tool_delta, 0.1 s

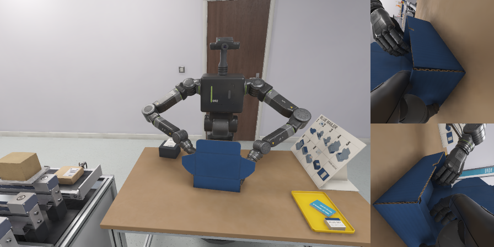R 55 663 931, -4 79 -61, 99 -7 -15, 53, tips 15 14 124, 21 84 126, 4 79 125, -13 80 122, -27 81 109. L 276 703 886, -11 80 -59, 99 4 -13, 4, tips 16 -45 123, 21 -64 124, 3 -65 124, -13 -67 121, -27 -67 109. Base. Camera 727, -1 37 93, 100 3 0

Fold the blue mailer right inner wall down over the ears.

R513492516508506499494t500504500i500501500m500495500r500495500l500495500 L505502507500498500496t504473486i500508498m500506498r501503499l500502500 B500500500
